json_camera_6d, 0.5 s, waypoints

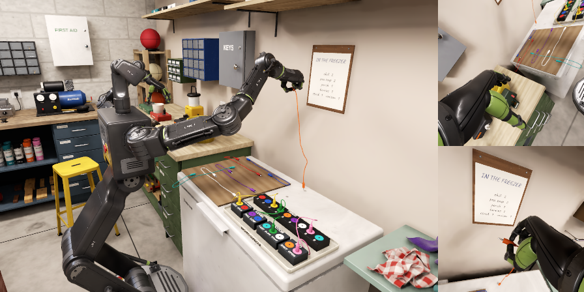R 330 -243 1235, 28 64 72, 94 -34 -7, 1, tips 17 34 106, 19 56 108, 7 44 64, -10 43 57, -21 41 52. L -355 -263 1647, -1 94 34, -100 -1 0, 96, tips 15 12 123, 21 -106 124, 4 -106 125, -13 -107 122, -28 -104 102. Base. Camera 686, 0 -94 -34
{"right": {"position": [0.330, -0.243, 1.235], "rotation": [-0.202, -0.693, 0.692, 0.938, -0.339, -0.065], "gripper": 0.001, "thumb": [0.017, 0.034, 0.106], "index": [0.019, 0.056, 0.108], "middle": [0.007, 0.044, 0.064], "ring": [-0.010, 0.043, 0.057], "little": [-0.021, 0.041, 0.052]}, "left": {"position": [-0.355, -0.263, 1.647], "rotation": [0.001, 0.340, -0.941, -1.000, -0.011, -0.005], "gripper": 0.096, "thumb": [0.015, 0.012, 0.123], "index": [0.021, -0.106, 0.124], "middle": [0.004, -0.106, 0.125], "ring": [-0.013, -0.107, 0.122], "little": [-0.028, -0.104, 0.102]}, "base": [0.000, 0.000, 0.000]}

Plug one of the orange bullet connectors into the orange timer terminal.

{"right": {"position": [0.329, -0.241, 1.234], "rotation": [-0.202, -0.693, 0.692, 0.938, -0.339, -0.065], "gripper": 0.000, "thumb": [0.017, 0.037, 0.105], "index": [0.020, 0.051, 0.105], "middle": [0.007, 0.044, 0.064], "ring": [-0.010, 0.043, 0.057], "little": [-0.022, 0.042, 0.052]}, "left": {"position": [-0.355, -0.263, 1.647], "rotation": [0.001, 0.340, -0.940, -1.000, -0.011, -0.005], "gripper": 0.096, "thumb": [0.015, 0.012, 0.123], "index": [0.021, -0.106, 0.124], "middle": [0.004, -0.106, 0.125], "ring": [-0.013, -0.107, 0.122], "little": [-0.028, -0.104, 0.102]}, "base": [0.000, 0.000, 0.000]}
